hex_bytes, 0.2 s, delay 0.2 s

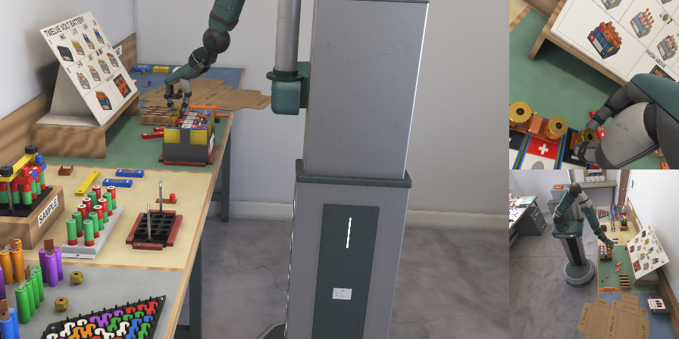R -206 478 1649, 0 100 0, -92 0 39, 7, tips 15 32 124, 16 64 125, 7 45 70. Base. Camera 1431, 1 37 93, 100 -4 0

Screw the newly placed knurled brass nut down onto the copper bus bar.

800800800800800800E227788297F98737F6801800800800800800800
